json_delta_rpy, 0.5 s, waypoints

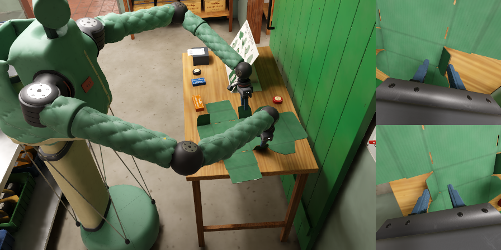R 889 79 86, -7 22 -97, -29 93 23, 46. L 810 327 87, 7 -22 -97, -30 93 -23, 46. Base. Camera 749 -1006 1263, -14 70 -70, 99 13 -7

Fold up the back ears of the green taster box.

{"right": {"position": {"x": -21.6, "y": 72.0, "z": -33.1}, "rotation": {"roll": 6.2, "pitch": 2.1, "yaw": 0.2}, "grip": 0.41}, "left": {"position": {"x": 24.0, "y": -69.2, "z": -32.4}, "rotation": {"roll": -6.4, "pitch": -1.7, "yaw": 0.1}, "grip": 0.41}}
